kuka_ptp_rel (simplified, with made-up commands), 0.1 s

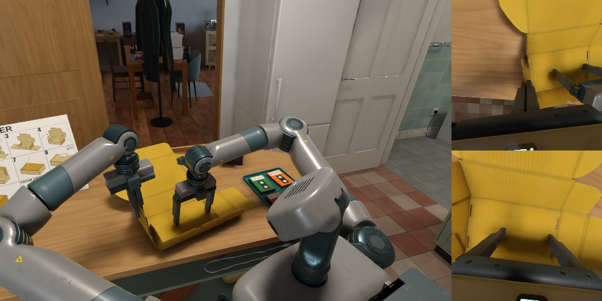R joints 110 15 -96 108 -82 83 -93, 548 17 917, 18 1 -98, 7 -100 0, 116. L joints 109 43 -82 107 -69 101 -109, 540 201 1011, 1 -9 -100, 6 -99 9, 2. Torso joints 543. Base. Camera -177 358 1631, 73 -47 -49, -52 -85 5

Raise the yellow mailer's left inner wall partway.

R: GRIP(115.7)
L: PTP_REL {A1 -2.09, A2 3.55, A3 1.55, A4 0.41, A5 1.12, A6 -2.60, A7 -2.87}
L: GRIP(0.0)
